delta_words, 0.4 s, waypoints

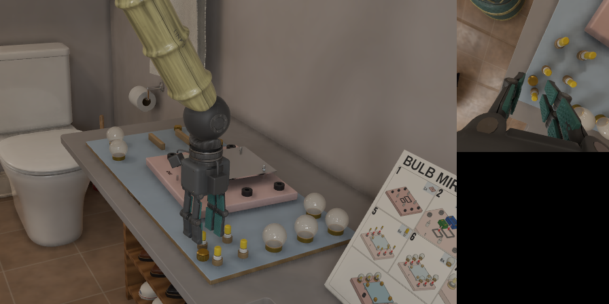R -27 568 991, 0 100 0, 79 0 61, 40. Camera 652, 1 38 93, 100 -4 0

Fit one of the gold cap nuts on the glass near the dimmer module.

R down 4 tipaway 0
